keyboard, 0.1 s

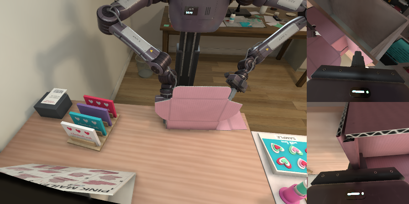R 52 629 500, -2 86 -52, 100 0 -4, 9. L 381 615 624, -50 54 -68, 76 65 -3, 0. Base. Camera 1498, -1 71 71, 100 2 0

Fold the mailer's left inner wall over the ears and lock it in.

R> x9 L> d6 f18 q1 j4
